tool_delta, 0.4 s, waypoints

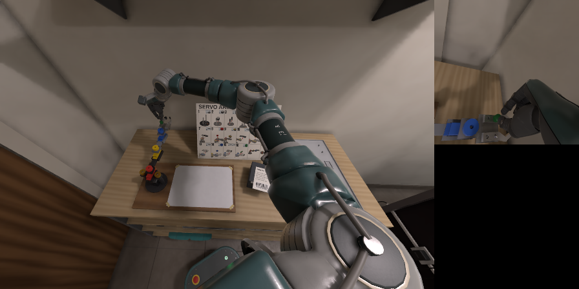R -276 447 543, 0 100 0, -83 0 55, 0, tips 15 37 124, 16 56 126, 7 43 74, -10 40 66, -21 39 60. Base. Head -29 50. Camera 685, 0 77 64, 100 0 0

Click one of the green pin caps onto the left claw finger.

R500501512t500505500i501494499m500500500r500500499l500500500 B500500500 E500500
